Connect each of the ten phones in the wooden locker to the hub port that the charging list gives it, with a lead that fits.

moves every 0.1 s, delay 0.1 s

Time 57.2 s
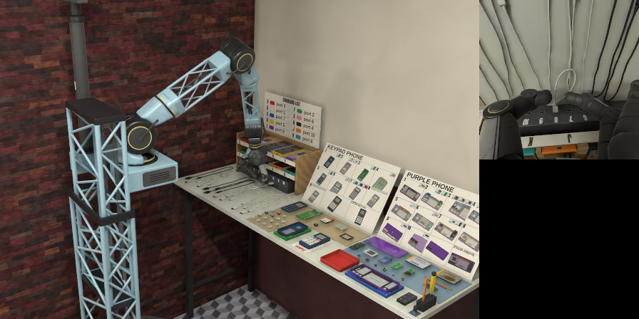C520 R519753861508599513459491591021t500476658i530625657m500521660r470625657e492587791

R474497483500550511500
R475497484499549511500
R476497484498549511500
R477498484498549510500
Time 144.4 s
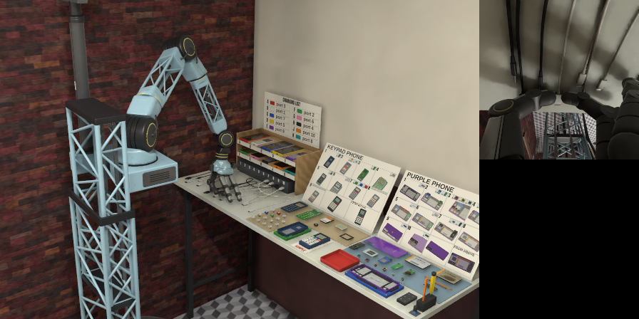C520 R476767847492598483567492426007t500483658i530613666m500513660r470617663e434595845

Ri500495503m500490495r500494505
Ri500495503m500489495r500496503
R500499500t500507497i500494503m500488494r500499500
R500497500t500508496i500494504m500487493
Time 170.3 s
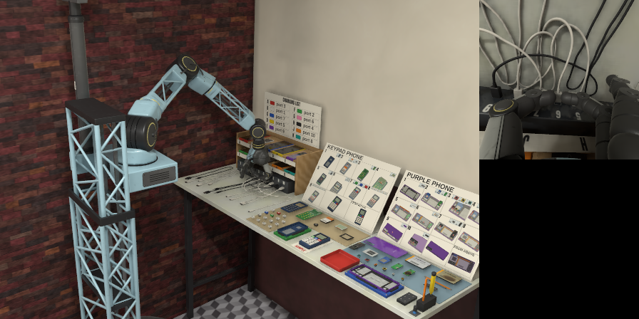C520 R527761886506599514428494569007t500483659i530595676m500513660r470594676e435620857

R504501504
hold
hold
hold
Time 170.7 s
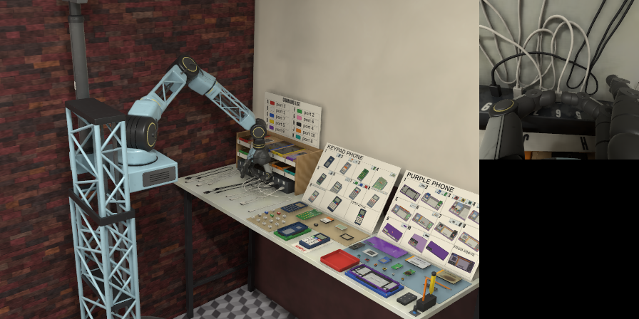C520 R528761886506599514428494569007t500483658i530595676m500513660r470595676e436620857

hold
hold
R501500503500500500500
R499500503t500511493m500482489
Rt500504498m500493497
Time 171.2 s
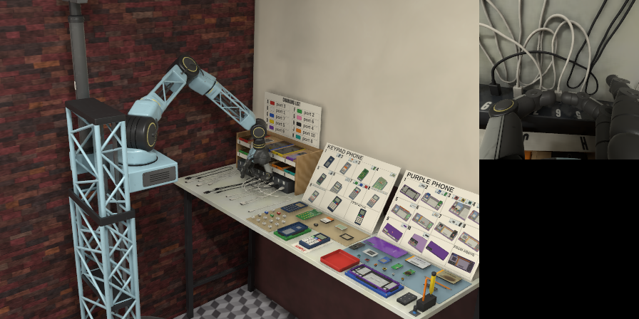C520 R528761886506599514427495568007t500483659i530595676m500513660r470595676e436620857

Rt500499500m500501500
hold
Rt500499500
Rt500498500m500502500
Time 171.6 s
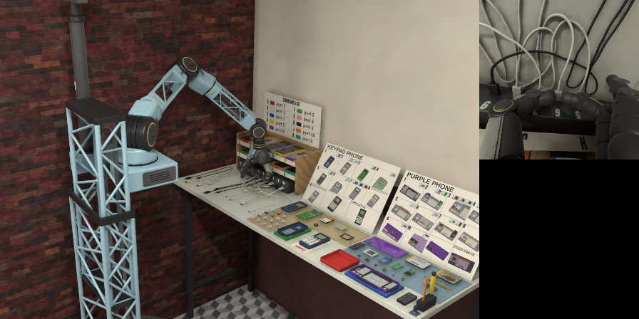C520 R528761887506599515427495568008t500482659i530595676m500513660r470594676e436620857

Rt500497500i500502499m500504500r500503499
Rt500497500m500503500
Rt500497500r500504498
hold
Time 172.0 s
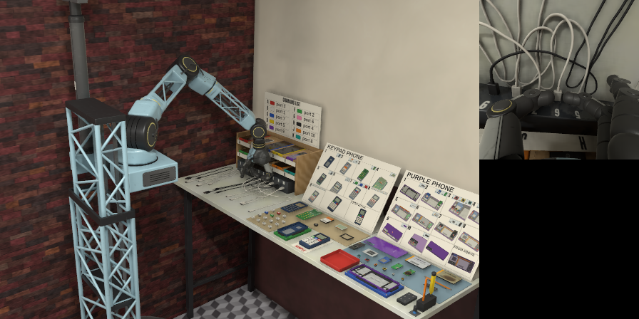C520 R528761887506599515427495568014t500479658i530596676m500517660r470596675e436620857

R499501500500501500500t500498500
R493502496498503496500r500502499
R487504491496505493500t500502500i500528481m500498500r500529481
R488503492497504493500t500505500m500495499r500527482
Rt500506500r500520486
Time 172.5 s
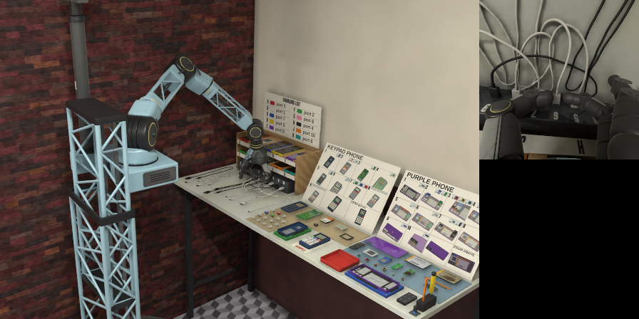C520 R525762885511599512429499570015t500479658i530603672m500517660r470605671e430620858

Rt500505500m500497500
Rt500500499m500499500
Rt500502499i500498502m500495498r500497503
R499500500t500502500i500501500m500499500r500499500
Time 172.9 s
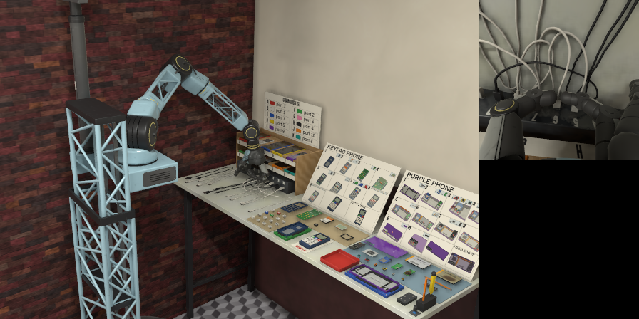C520 R524762884514598511430502571005t500484657i530624657m500512660r470625657e427620859

Rt500502500i500500501m500497499r500499501
Ri500501499m500502501r500501498
Rr500504496
hold
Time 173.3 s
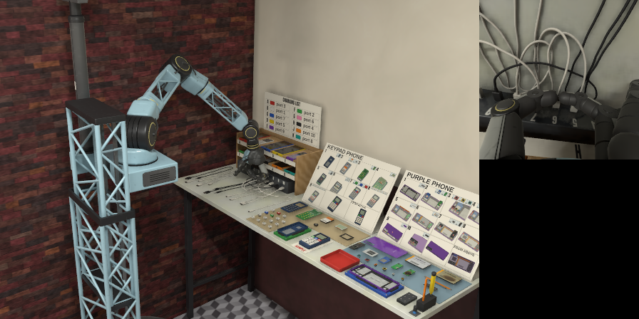C520 R524762884514598510430503571001t500485657i530624658m500510659r470622660e427620859

hold
R501500501500501500500
R502500502r500505496
R502499503
R502499504r500503498
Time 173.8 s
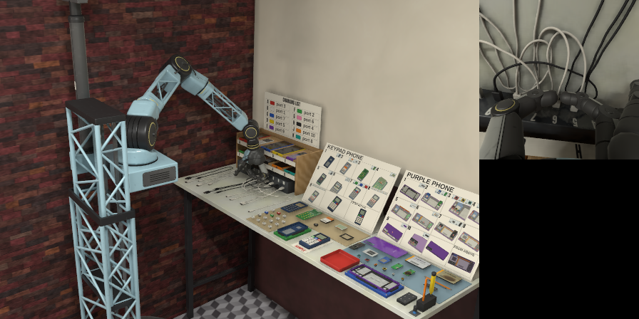C520 R525762885514598510431503572003t500485657i530625657m500512660r470624658e427621859

R503499505500500500500
R505499506t500500501
R506499507
R507499508
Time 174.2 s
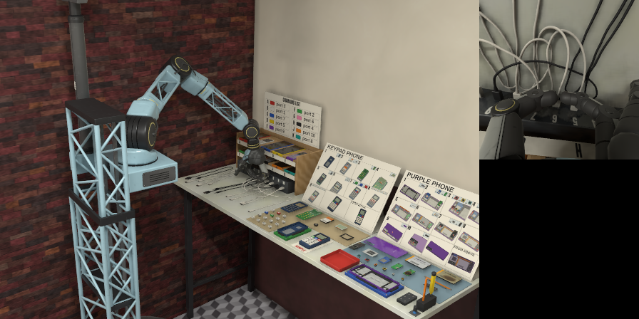C520 R525762885514599510431503572003t500485657i530625657m500512660r470624658e427622859

R507500507t500501501
R507499507
R508499508
R500500501500500500500
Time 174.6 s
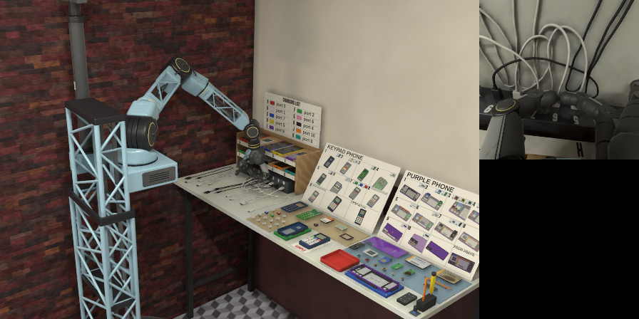C520 R526762886514599510431503572002t500486658i530625657m500512660r470624658e428622860

hold
hold
hold
hold
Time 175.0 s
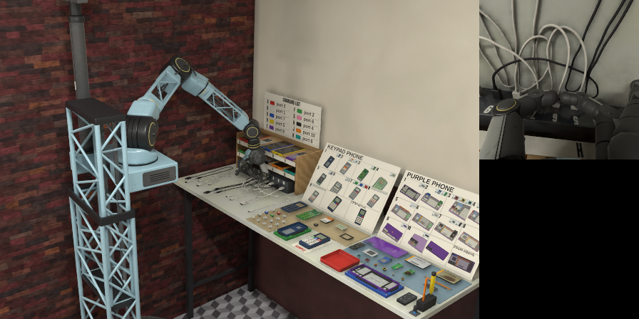C520 R526762886514599510431503573002t500486658i530625657m500512660r470624658e427622860

Rt500499500
R501499502
hold
R500498501t500497500m500502500
R498495499t500494500m500506500
R495491496500497500500t500489501m500509500
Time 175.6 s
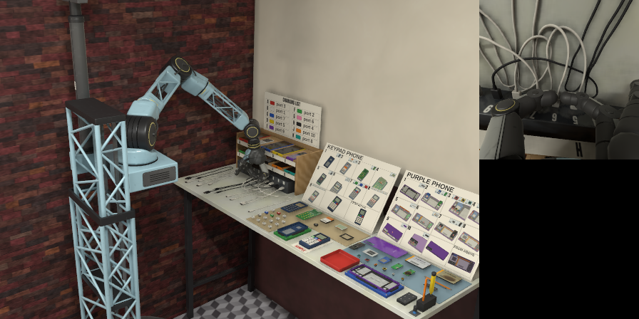C520 R525762886514599510431503572005t500484658i530625657m500513660r470624658e427622860

R488487491500488501500t500491500
R482485487499478503500t500496499
R477485484498469504500t500500499
R474486483498463504500
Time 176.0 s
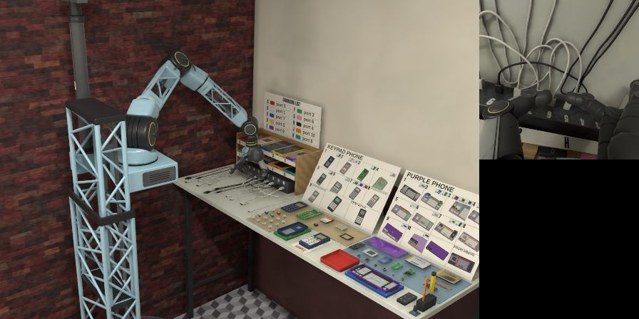C520 R519756881509599511415501552021t500476658i530625657m500521660r470624658e427611856

R470488484499459504500
R469490485499458503500
R468493485499457503500e512471481
R467495486500455502500e514472480
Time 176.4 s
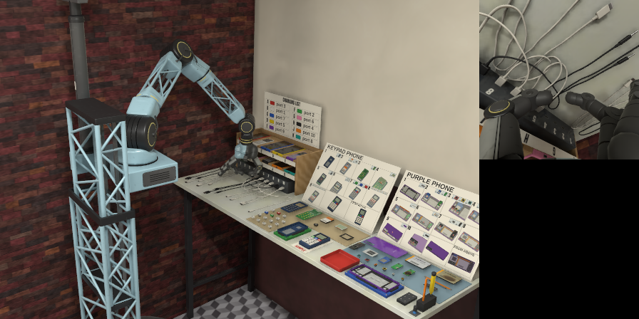C520 R506753876498599512400498497021t500477658i530625657m500521660r470624658e431599849

R467496486500453502500e512475482
R466498486500451501500
R465500487500451501500
R465501488500451501500
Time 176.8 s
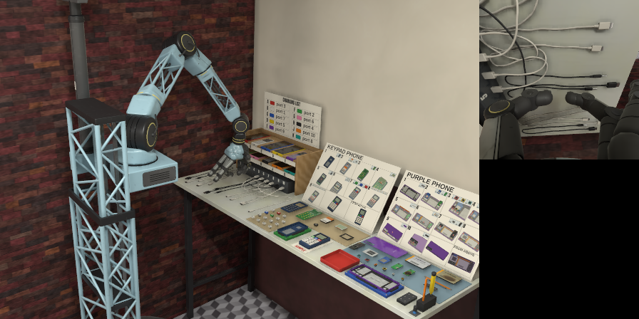C520 R492752870490599508424498435021t500477658i530625657m500521660r470624658e434590842

R466502488500451501500
R467504488500451501500
R468507489499451500500
R470508489498451500500
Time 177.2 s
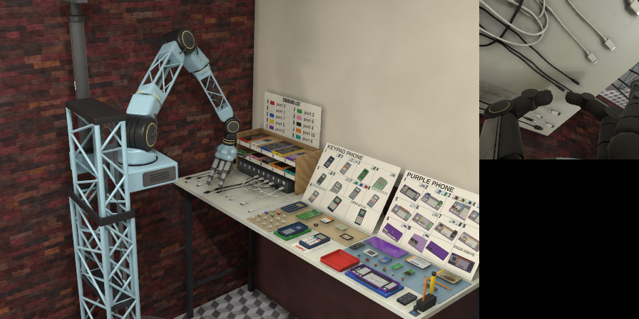C520 R479753866487599500483497402021t500477658i530625657m500521660r470624658e434586839

R471509491497452501500
R476510491496456502500e483506509
R481510491496462502500e475511514
R485510493496469501500e473513515
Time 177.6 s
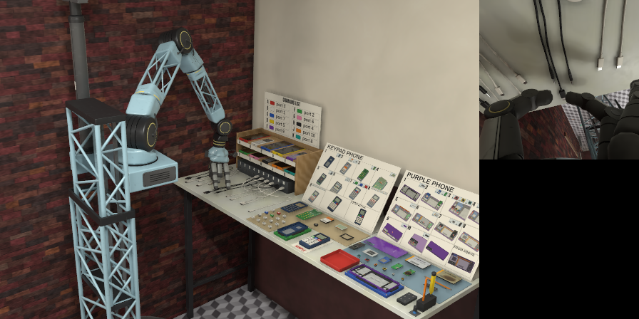C520 R470757862488599489538494408021t500477658i530625657m500521660r470624658e430587841

R489509494497477501500e475513514
R494508495498487501500
R497506496
R498504497
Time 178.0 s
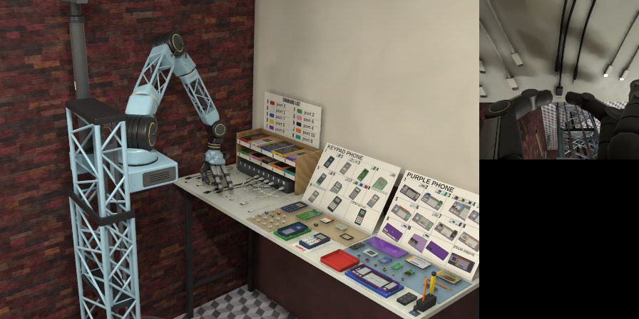C520 R466760860491598483562492422021t500477658i530625657m500521660r470624658e421591846

R498503498
hold
R499501499
hold
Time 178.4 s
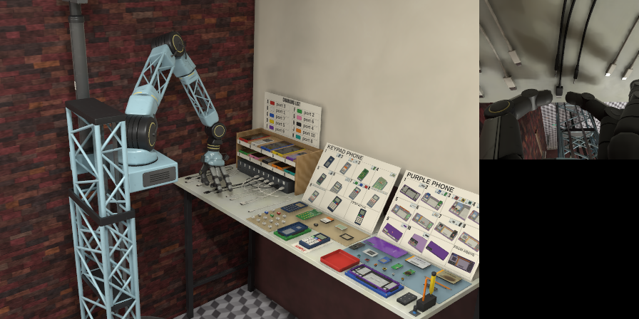C520 R465761859491598483562492422021t500477658i530625657m500521660r470624658e421592847

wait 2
R500507497501501500500
R499513494
R499515494501501499500
R499512497
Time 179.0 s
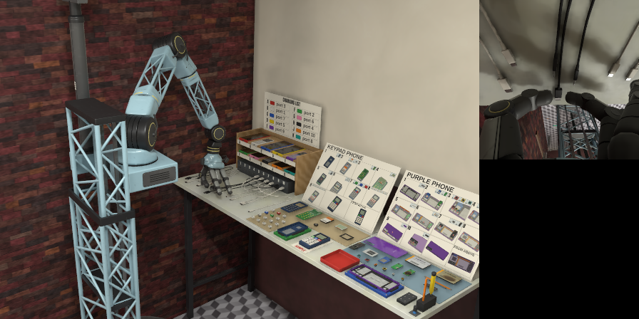C520 R465765858491598484561493421021t500477658i530625657m500521660r470624658e423594847

R499508499
Rt500502500m500498500r500501499
R501501500t500505500m500495500
Rt500505500
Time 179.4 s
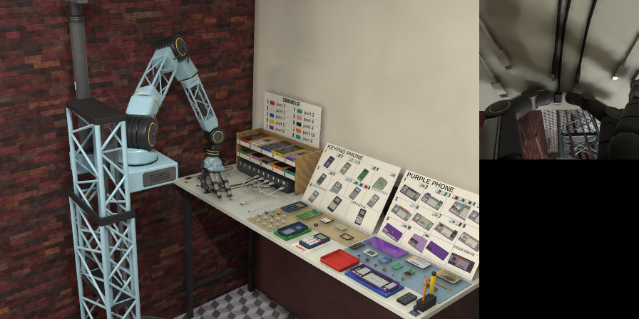C520 R465767858491598484561492421017t500478658i530625657m500519660r470623658e424595848

Rt500504500m500495500
R500500500t500503500m500495500
Rt500503500m500495500
Rt500503500m500495500
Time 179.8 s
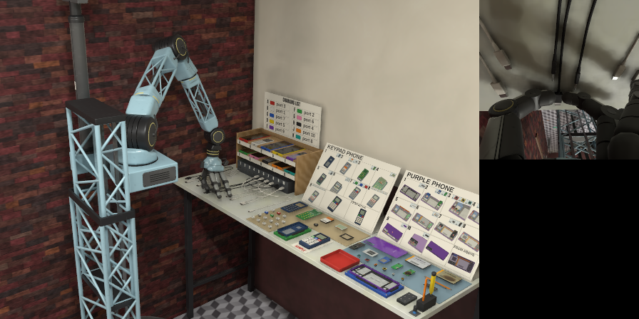C520 R465767858491598484561492421008t500482658i530625657m500514660r470623659e424595848

Rt500501499i500499501m500497498
Rt500502498i500496504m500495497r500499501
Ri500494505r500498502
Rt500504498i500493506m500494497r500497503
Rm500493497r500496503
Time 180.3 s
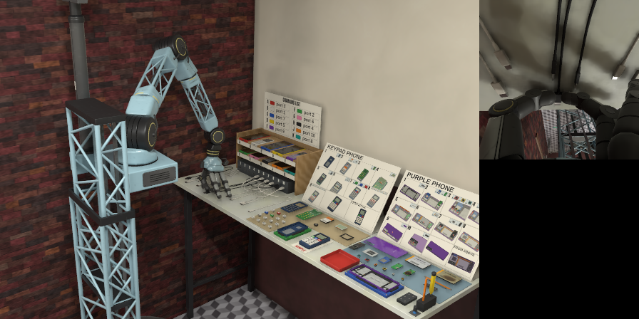C520 R465767858491598484561492421007t500482658i530620661m500513660r470622660e424595848

Rt500505498i500494504m500492497r500496503
Rt500505497i500495504m500491496r500498502
Rt500506497i500494504r500500499
Ri500494504m500490495r500501499
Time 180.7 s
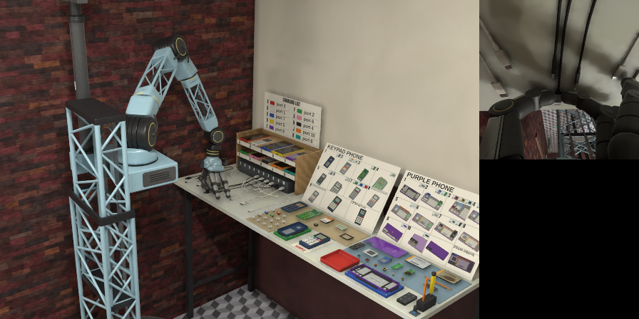C520 R465767858491598484561492421007t500482658i530614665m500513660r470614666e424595848

R500500500t500507496i500496503m500489494r500498501
R500499500i500495503m500488494r500493505
R500496500
R500493500t500508496m500487493r500493504
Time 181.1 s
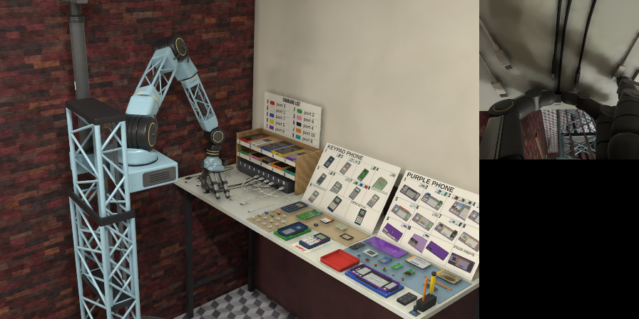C520 R465767858491598484561492421007t500482658i530609669m500513660r470613667e424595848

R502486501503504502500t500509495i500495503m500486492r500495503
R504475501508511506500i500494503r500495503
R509468503512523507500t500510494m500485491r500494503
R514468507511536505500i500495502
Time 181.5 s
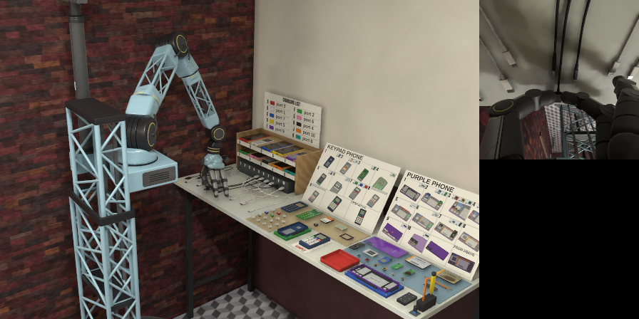C520 R465760858486599492553500415007t500482658i530602673m500513660r470604672e432586840

R515475512507546502500i500495502r500495502
R515482514503550500500r500495502
R515489513500550500500
R515492512499550500500i500498501r500497502
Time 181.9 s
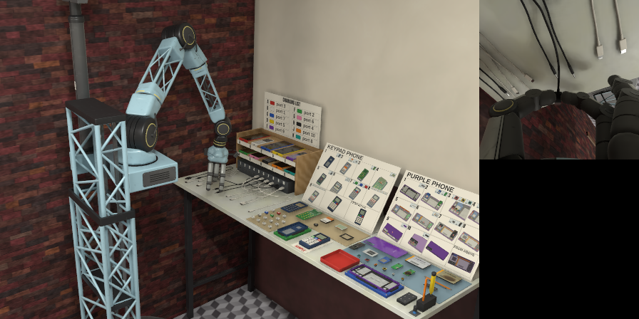C520 R471751863486599509493509401007t500482658i530597675m500513660r470597675e433580835

R513495513498549500500
R512497512497547500500
R511498511498546500500
R512499511498545501500
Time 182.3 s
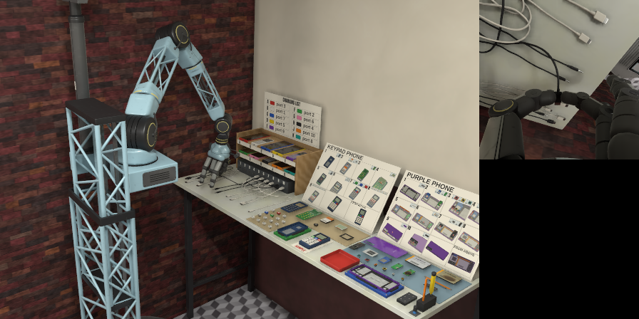C520 R477749868493599514432505427007t500482658i530595676m500513660r470595676e424582839

R512500511499545501500
R512500511500544502500
R511501511500544503500
R511501510500543503500e479518515
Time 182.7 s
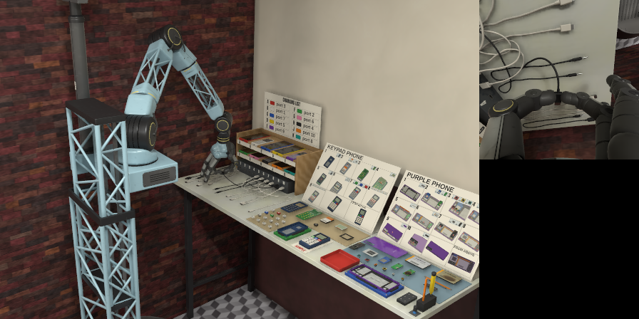C520 R482749872500599515402503480007t500482658i530595676m500513660r470595677e417587844

R511502511501542503500e479520516
R511502511501541504500
R514503511501542504500e483524516
R518505514501540504500e477536521
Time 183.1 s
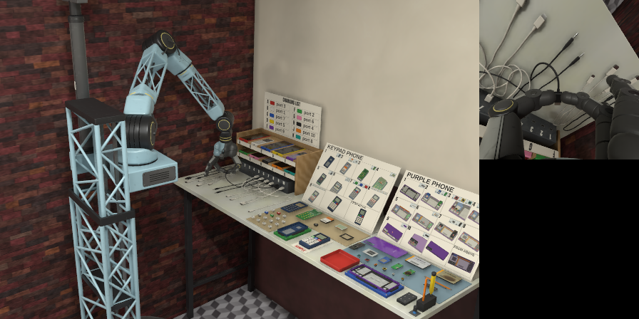C520 R487750877503599515408497538007t500482658i530595676m500513660r470595677e410595850

R526509525501529503500e489543523
R537514534501516502500e511543520
R543518535501507501500
R540520532501502500500
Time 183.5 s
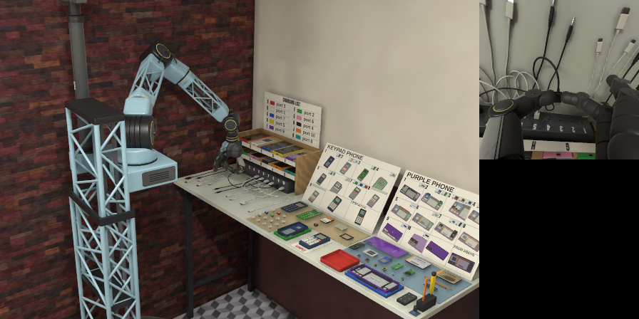C520 R499754887504599514427493568007t500482658i530595676m500513660r470595677e411612859

R532518528
R526516521
R518510513
R510503508
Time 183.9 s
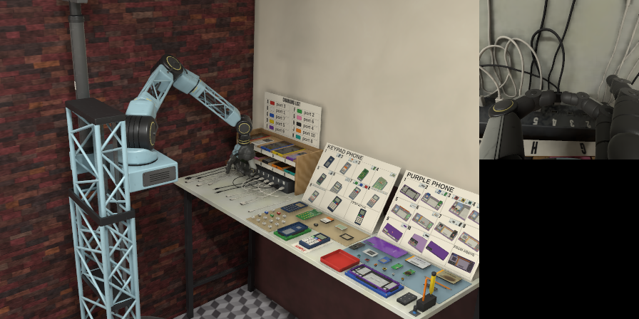C520 R510760896504599514428493569007t500482658i530595676m500513660r470595677e418622861

R504499504
R503499502
hold
hold
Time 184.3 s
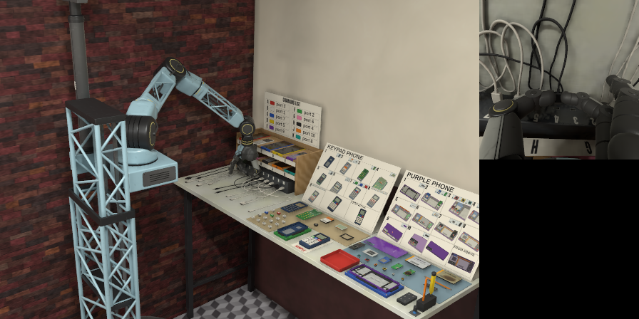C520 R513761899505599515428493569007t500482658i530595676m500513660r470595677e421624861

R500500500
hold
hold
hold
R502500502499500499500
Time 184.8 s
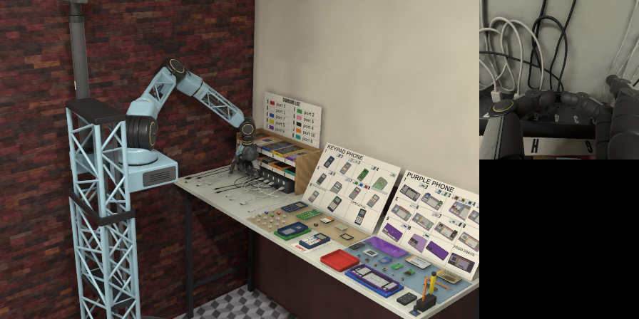C520 R513761899505599515428493569007t500482658i530595676m500513660r470595677e421624861

R503501504498501499500t500511494m500484490
R503501505
R504500502
R504499500
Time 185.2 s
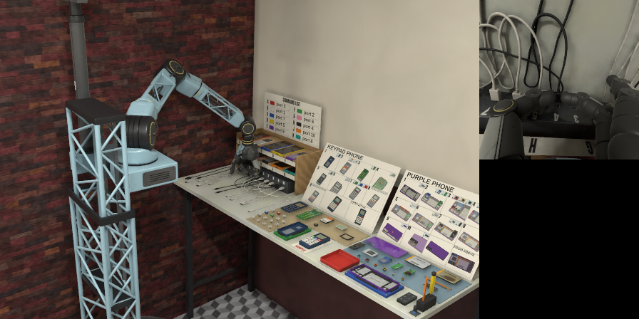C520 R514761900506599513428495569007t500482658i530595676m500513660r470595677e420626862

R504500500
hold
R502500501
hold
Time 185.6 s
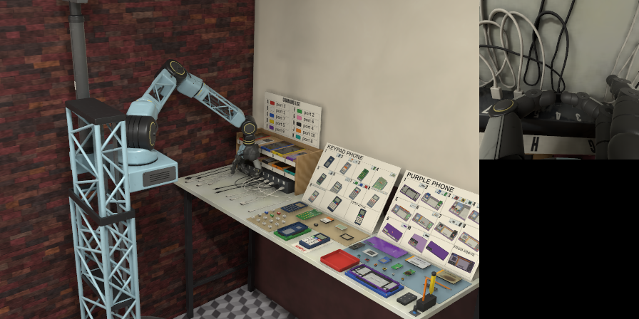C520 R515761900505599513428495569007t500483658i530595676m500513660r470595677e421627862

R501500501
R501500501
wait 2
R501500501t500514491m500478486
Rt500515490m500476484
R502499501t500516490m500475484
R502499502
R503500502
R504500503
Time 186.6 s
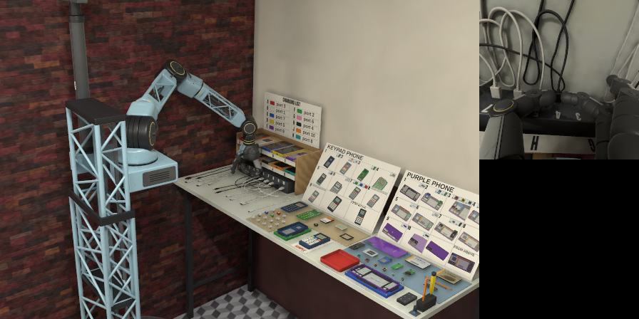C520 R516761901505599513428495569007t500483659i530595676m500513661r470595677e421627862

R504500503
R504500504
R504500504
hold
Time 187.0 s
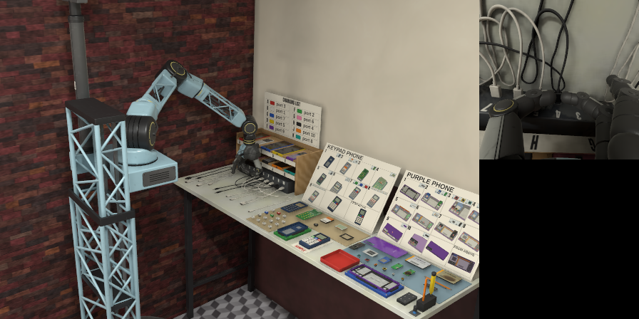C520 R516761901505599513428495569007t500483659i530595676m500513661r470595677e422627862

R504500503
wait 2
R502500503t500514491m500478486r500499500
R500500503500500500500t500510494m500484491
R499500503t500504498m500494497r500500499
Rt500499500m500501500r500501500
R500500502r500500501
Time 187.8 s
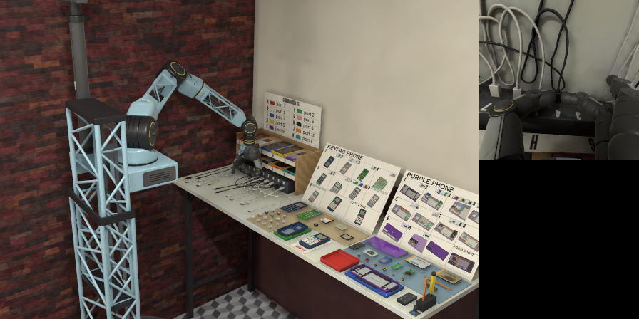C520 R516761901505599513428495569007t500482659i530595676m500513661r470594676e422627862

Rt500499500
Rt500498500m500502500r500499500
Rt500496500m500504500r500500499
Rt500497500m500503500
